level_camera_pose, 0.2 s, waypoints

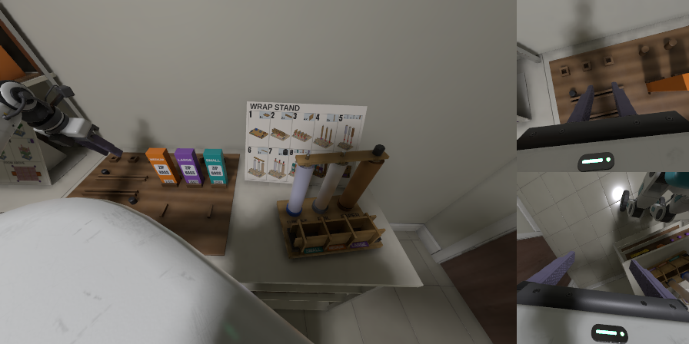R 474 214 -75, 0 100 0, -83 0 56, 128. L -521 381 481, 5 91 42, 99 0 -12, 42. Base. Head 34 45. Camera 525, 0 71 71, 100 0 0
R619553231500600500417500556128 L370595370505591542599500488042 B500500500 E500500

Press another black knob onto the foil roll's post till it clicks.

L359603372506590543599500485042
